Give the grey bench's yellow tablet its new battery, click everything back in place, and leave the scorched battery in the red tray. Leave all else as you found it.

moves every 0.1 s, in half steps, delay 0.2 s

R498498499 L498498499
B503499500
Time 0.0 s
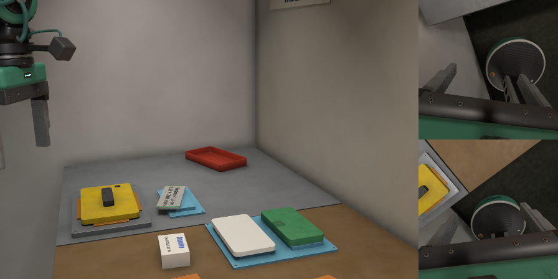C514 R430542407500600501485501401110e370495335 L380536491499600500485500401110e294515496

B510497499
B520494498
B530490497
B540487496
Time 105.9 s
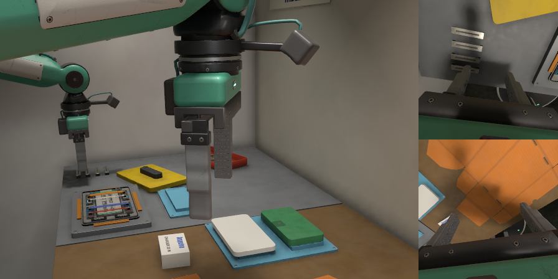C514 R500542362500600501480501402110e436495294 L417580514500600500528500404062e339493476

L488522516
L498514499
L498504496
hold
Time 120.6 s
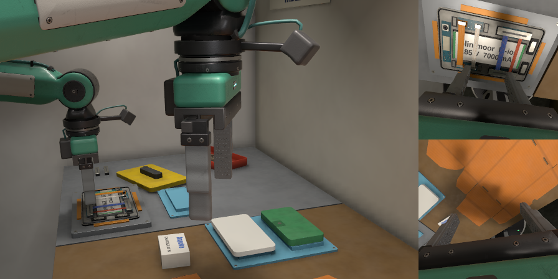C514 R500542362500600501480501402110e436495294 L437579461500600501528501404062e347506448

L477498604
L478498602
L478498602
L477498604
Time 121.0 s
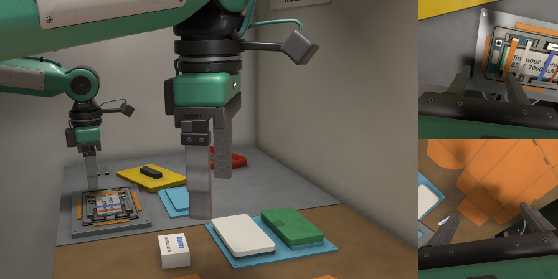C514 R500542362500600501480501402110e436495294 L433579483500600500528500404062e345503461

L478498602
L478498605
L478498602
L479502594
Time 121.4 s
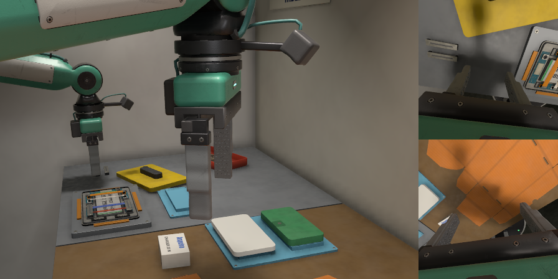C514 R500542362500600501480501402110e436495294 L429579506500600500528500404062e345499473

L483506579e514492532
L489514546
L495520516
L497514500
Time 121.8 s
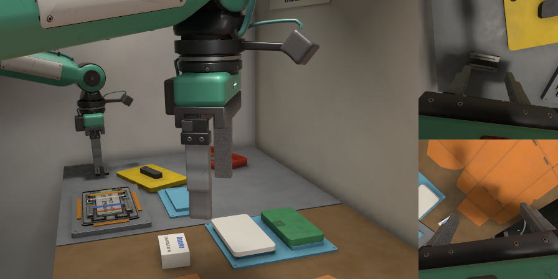C514 R500542362500600501480501402110e436495294 L425580524500600500528500404062e346496483

L497504498
hold
hold
L498506499
L498512499
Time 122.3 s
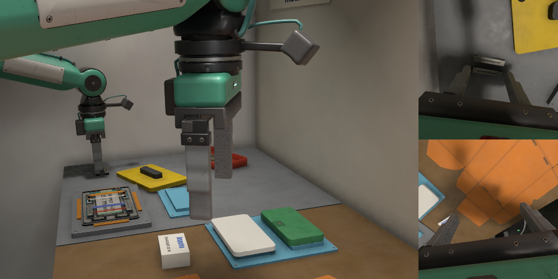C514 R500542362500600501480501402110e436495294 L425583525500600500528500404062e348496483

L498514499
L498514499
L498508499
hold
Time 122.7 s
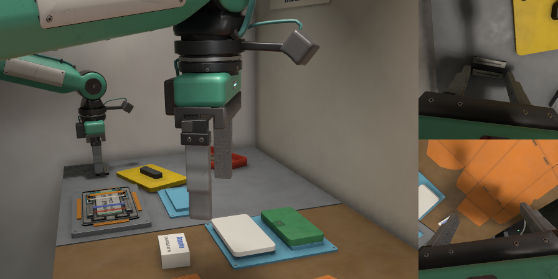C514 R500542362500600501480501402110e436495294 L425586525500600500528500404062e349497483

hold
L498498499500500500478
hold
hold
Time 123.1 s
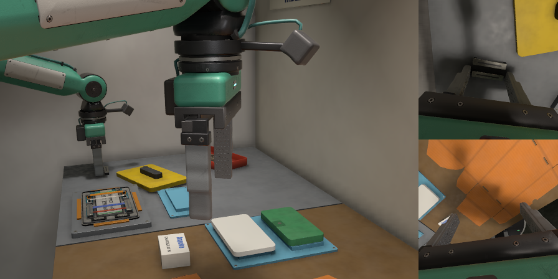C514 R500542362500600501480501402110e436495294 L425587525500600500528500404062e349497483

hold
L498492499
L498480499
L501464491
L510450475
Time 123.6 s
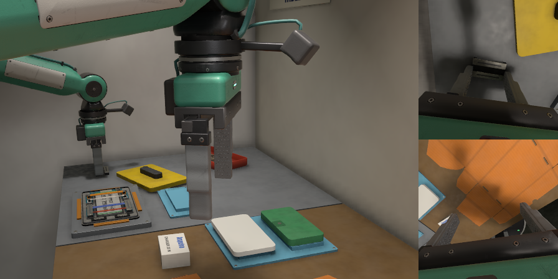C514 R500542362500600501480501402110e436495294 L425586525500600500528500404055e349497483

L522456452
L537476428
L547494411
L550498408
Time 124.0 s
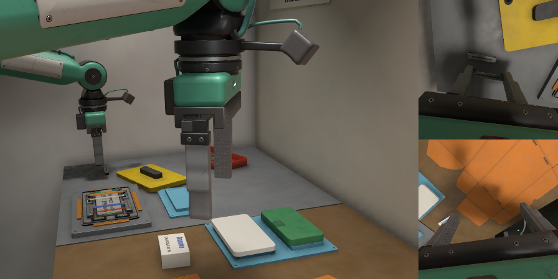C514 R500542362500600501480501402110e436495294 L427578520500600501528500404055e347496482

L550498408
L550498408
L547500408e532534459
L550498408e534534456
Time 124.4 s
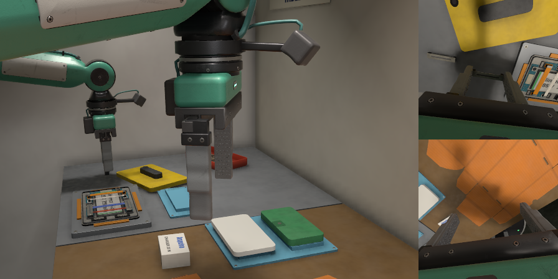C514 R500542362500600501480501402110e436495294 L438577501500600501528501404055e351502476

L547498411
L544500418
L529508439
L514518471498500499500
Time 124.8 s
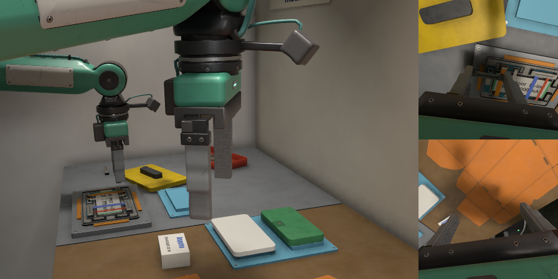C514 R500542362500600501480501402110e436495294 L448577482500600501528501404055e358509467

L501518491
L498510499
hold
hold
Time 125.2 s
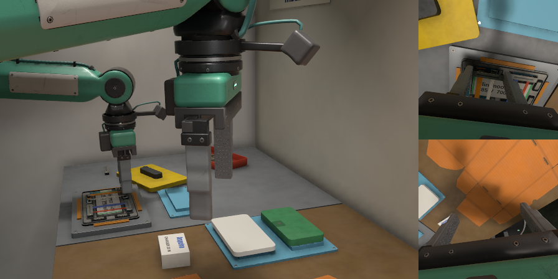C514 R500542362500600501480501402110e436495294 L453581474500600500528500404055e361511463

hold
L498504499
L497510500
L497516500
L500518500
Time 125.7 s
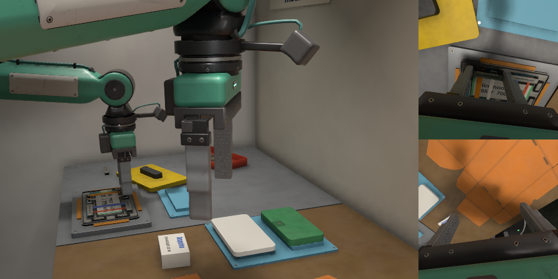C514 R500542362500600501480501402110e436495294 L452582474500600500528500404055e361511463

L498518499
L498520499
L498522499
hold
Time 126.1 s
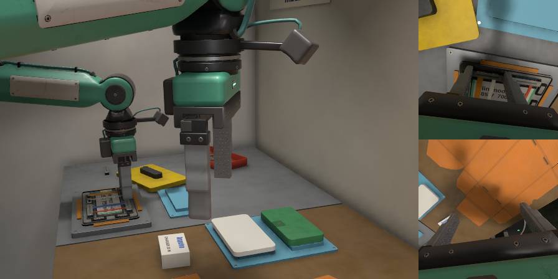C514 R500542362500600501480501402110e436495294 L452584474500600500528500404055e362512463

hold
hold
L498508499
L498496499
L498494499
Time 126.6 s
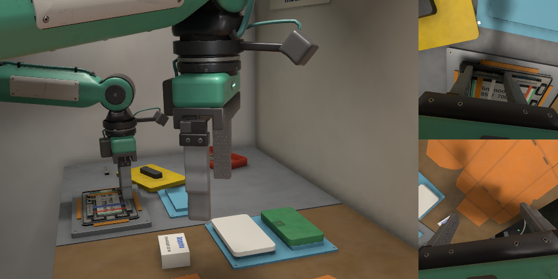C514 R500542362500600501480501402110e436495294 L452584474500600500528500404055e362512463

L498492499
hold
hold
L498492499500500500510
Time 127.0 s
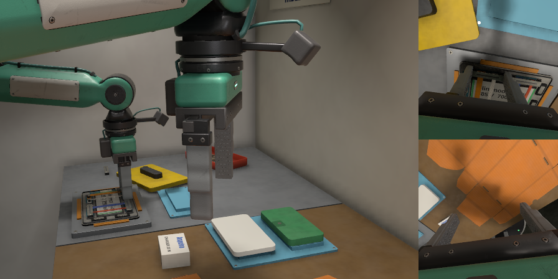C514 R500542362500600501480501402110e436495294 L452584474500600500528500404055e362512463

L498492499500500500507
hold
hold
hold
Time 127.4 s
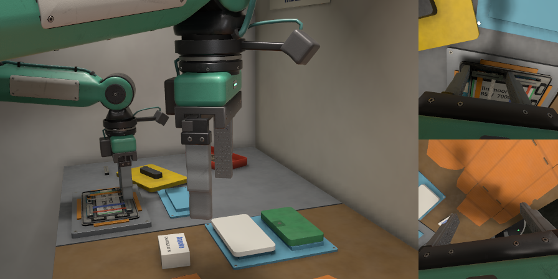C514 R500542362500600501480501402110e436495294 L453583474500600500528500404062e362511463

L498490499
L496480505
L486480527
L474486553
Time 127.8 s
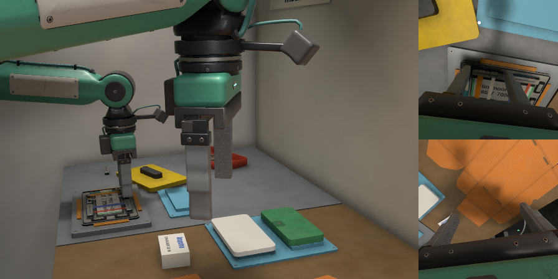C514 R500542362500600501480501402110e436495294 L453581474500600500528500404062e361511463

L463494575
L461498585
L458500588
L457498590
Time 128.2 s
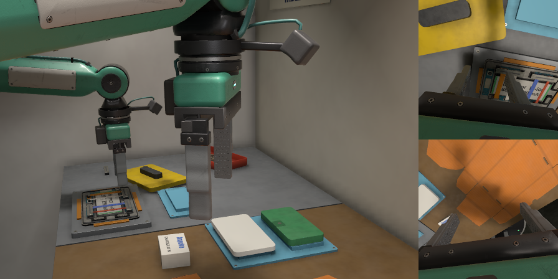C514 R500542362500600501480501402110e436495294 L447579486500600500528500404062e358508468

L457498590
L457498587
L458498588e488478533
L459498587e492480531
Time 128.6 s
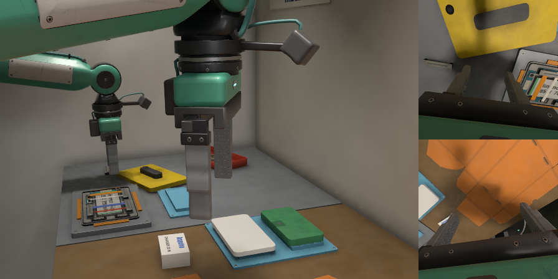C514 R500542362500600501480501402110e436495294 L439579506500600500528500404062e353503477

L464502577e496482529
L469508564e500488524
L480516538
L492520511
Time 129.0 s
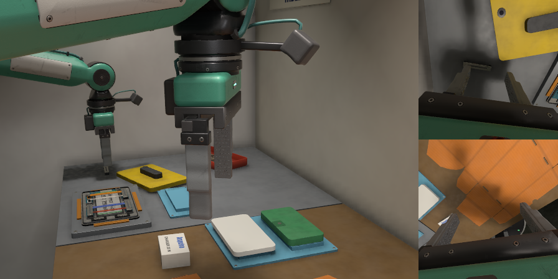C514 R500542362500600501480501402110e436495294 L431580523500600500528500404062e351498484

L498512499
hold
hold
L498506499
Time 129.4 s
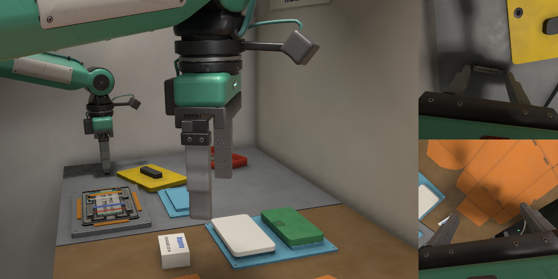C514 R500542362500600501480501402110e436495294 L429583527500600500528500404062e352498486

L498512499
L498516499
L500514497
hold
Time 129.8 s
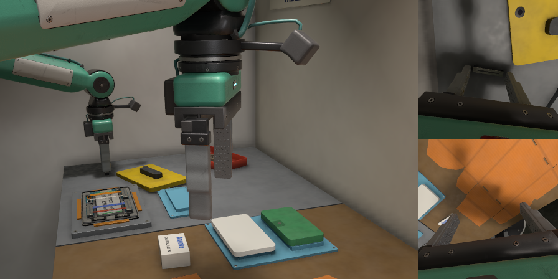C514 R500542362500600501480501402110e436495294 L429585527500600500528500404062e352498485

L498500499
L496498499500502500478
hold
L498498499
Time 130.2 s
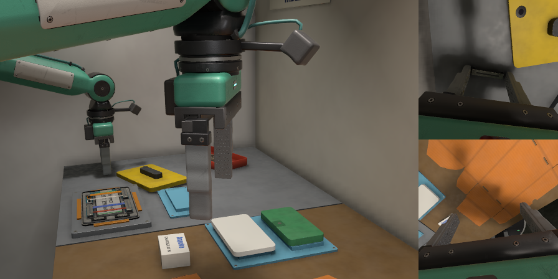C514 R500542362500600501480501402110e436495294 L429587527500600500528500404062e353499485

hold
L498496499
L498486499
L498474496
L500458483
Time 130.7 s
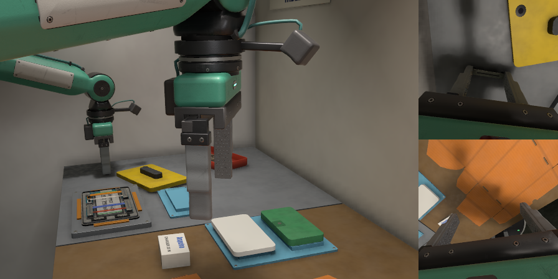C514 R500542362500600501480501402110e436495294 L429587527500600500527500404055e353499485

L501448461
L503464431
L506488406
L507498394
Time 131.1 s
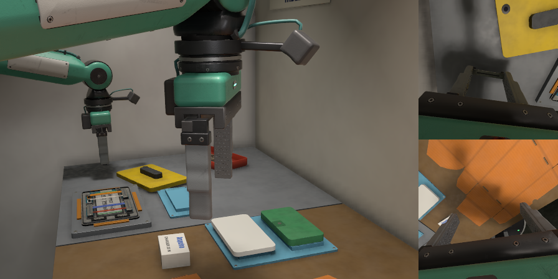C514 R500542362500600501480501402110e436495294 L430578521500600500527500404055e349497484

L508498397
L509498395
L507500394e496518438
L507500394
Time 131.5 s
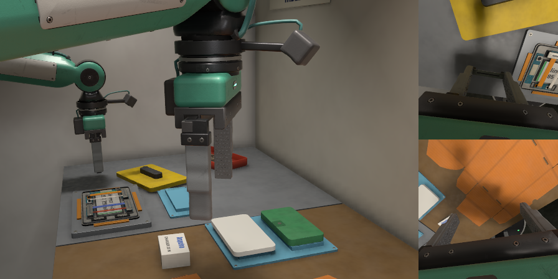C514 R500542362500600501480501402110e436495294 L431577499500600500527500404055e345499475

L508498397
L506500406
L504504416
L502514450
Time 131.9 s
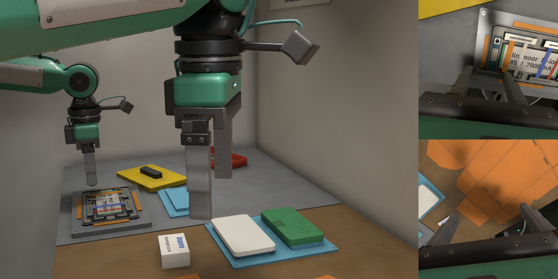C514 R500542362500600501480501402110e436495294 L433577477500600500527500404055e344502462

L500520480
L500516497
hold
hold
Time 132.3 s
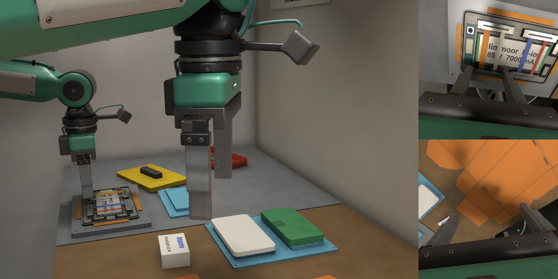C514 R500542362500600501480501402110e436495294 L434581468500600500527500404055e344504455

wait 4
L497498500
hold
hold
hold
L500506500500498500500
L500512500
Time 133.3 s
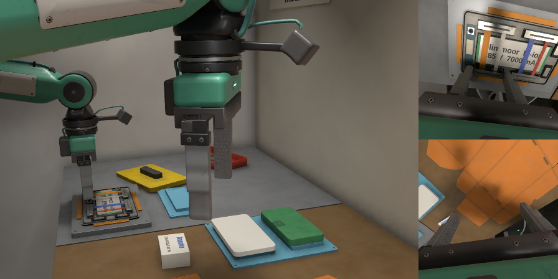C514 R500542362500600501480501402110e436495294 L434581468500600500527500404055e345504455

L497518500
L498518499
L497518500
L499522502
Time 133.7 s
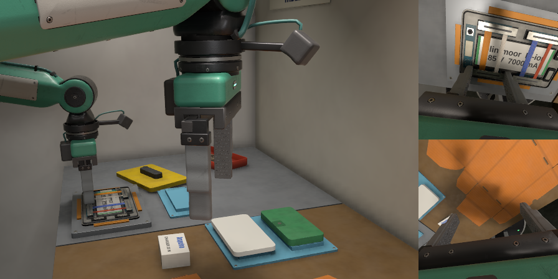C514 R500542362500600501480501402110e436495294 L434584468500600500528500404055e345504455

L499524502
hold
hold
hold
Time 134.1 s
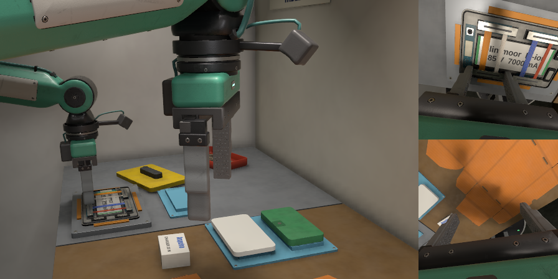C514 R500542362500600501480501402110e436495294 L434584468500600500528500404055e346504455

L497510500
L497498500
L497494500
hold
hold
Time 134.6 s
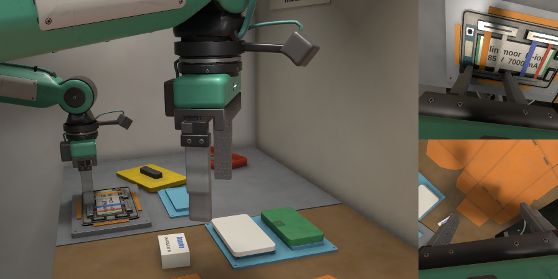C514 R500543362500600501480501402110e436495294 L434584468500600500528500404055e345504455

hold
L499494502500500500510
L499494502500500500507
hold
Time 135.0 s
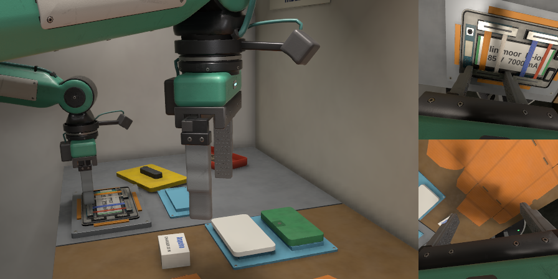C514 R500542362500600501480501402110e436495294 L434584468500600500528500404055e345504455

hold
L498498499
L498488499
L500478500500502500500
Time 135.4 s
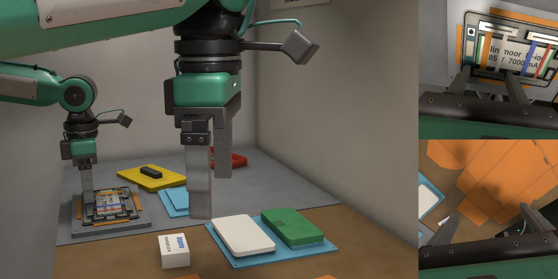C514 R500542362500600501480501402110e436495294 L434583469500600500528500404062e345504455

L508480513500512500497
L517488527500524500500
L525496538500532500500
L527498542500536500497
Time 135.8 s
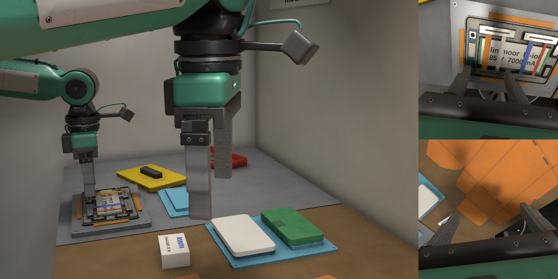C514 R500542362500600501480501402110e436495294 L435579470500600500522500402059e345504457

L527498542500536500500
L527498542501536498500
L527498542501536498500
L527498542500536500495
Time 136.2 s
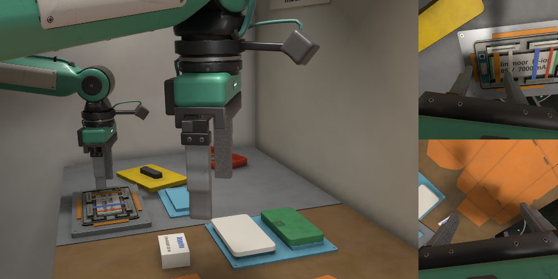C514 R500542362500600501480501402110e436495294 L441579479500600500496500400056e350503472

L527498542500536500500
L527498542500536500500
L527498542500536500500
L528498540500536500496e534486549
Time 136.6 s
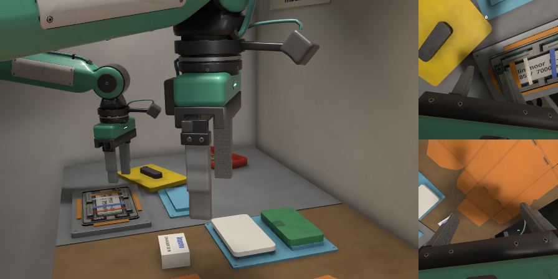C514 R500542362500600501480501402110e436495294 L447579488500600500470500405051e357501486

L528498540500536500500
L527498542501536498500
L527498542501534498500
L525496540500534500496
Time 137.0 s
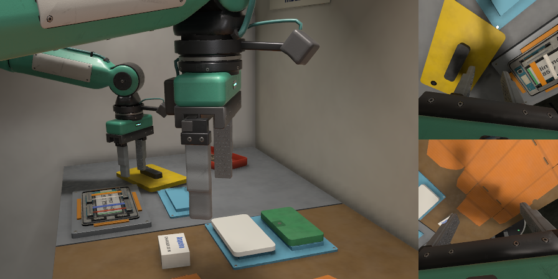C514 R500542362500600501480501402110e436495294 L454579498500600500445500416047e364498497

L525496538500534500500
L521498532500530500500
L514500522500520500500
L508502513501512498500
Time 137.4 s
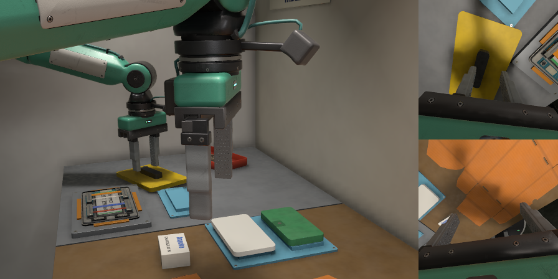C514 R500542362500600501480501402110e436495294 L460579506500600500426500433043e372493507

hold
hold
hold
hold
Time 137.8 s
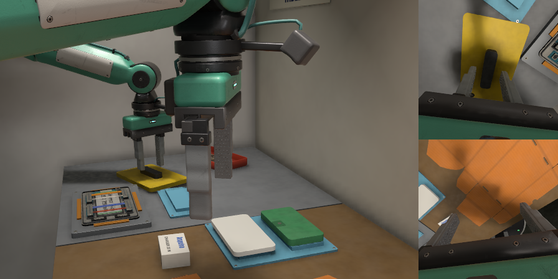C514 R500542362500600501480501402110e436495294 L462580509500600500421500439043e375491510

hold
L500498497
hold
hold
L497498498
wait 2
L496506502498500499500
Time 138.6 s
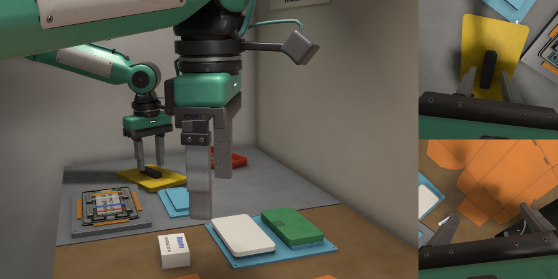C514 R500542362500600501480501402110e436495294 L462580508500600500421500439043e375491510

L495514504497500498500
L496518502
L497518500498500499500
L498512499
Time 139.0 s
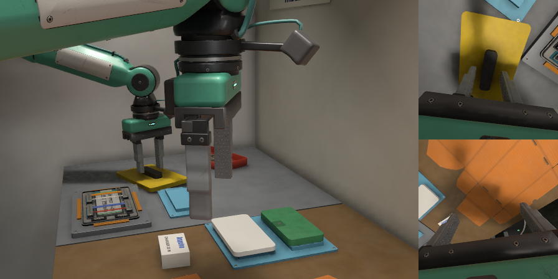C514 R500542362500600501480501402110e436495294 L461582509501600499421500439043e374492509

hold
hold
L498498499500500500465
hold
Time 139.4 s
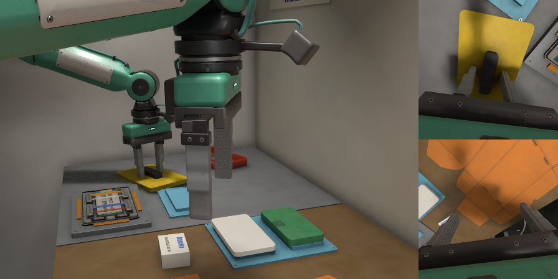C514 R500542362500600501480501402110e436495294 L461585509501600498421500439043e375493509

hold
hold
L498494499
L498484499
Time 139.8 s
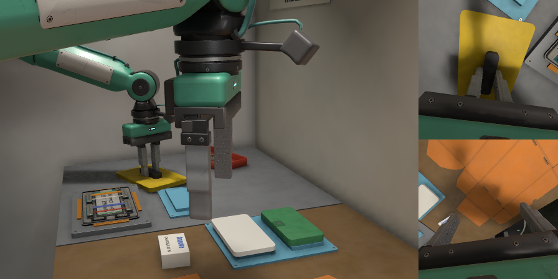C514 R500542362500600501480501402110e436495294 L461585509501600498421500439020e375493509

L498472496
L492460480500504500500e485492504
L485454459500510500500
L476466431502516501500
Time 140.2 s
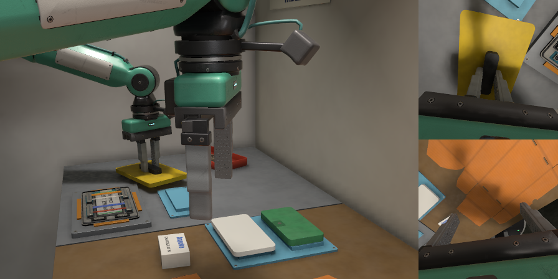C514 R500542362500600501480501402110e436495294 L461581509501600498421500439020e374491510

L468486411502520501500
L465498398502522501500
L465500398500524500500e482512477
L465498398500524500500
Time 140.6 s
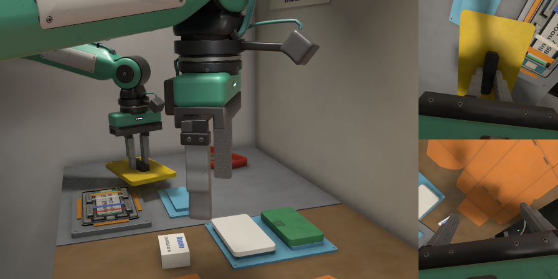C514 R500542362500600501480501402110e436495294 L456576493501600499414500449020e369490509

L464498400500522500500
L468498405500522500500
L473500418502518501500
L483508448502512501500
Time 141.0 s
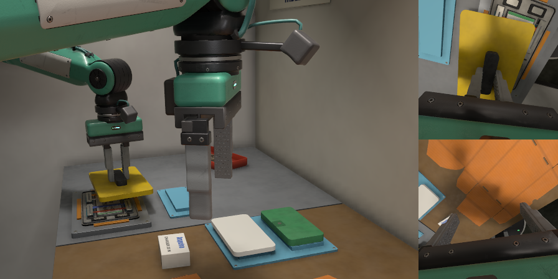C514 R500542362500600501480501402110e436495294 L448576472500600500406500465020e366492505

L490516476500506500500
L496512492
hold
hold
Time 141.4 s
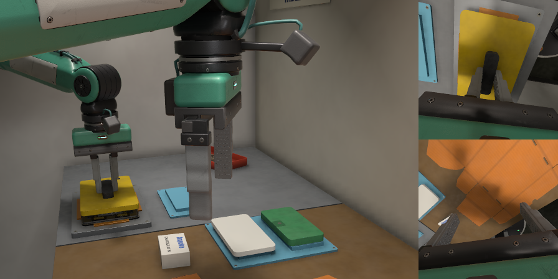C514 R500542362500600501480501402110e436495294 L445578462500600500404500472020e366495502

hold
L497508500
L499518502e500508490
L499524502
L498526499
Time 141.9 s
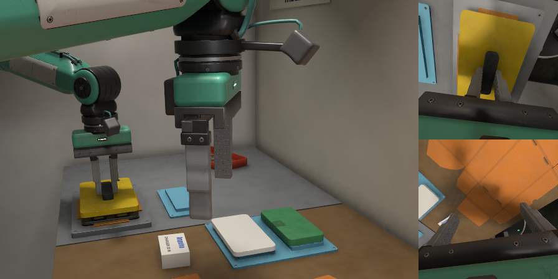C514 R500542362500600501480501402110e436495294 L445579462500600500404500472020e366495501

L497526500
L497532500
L497534500
hold
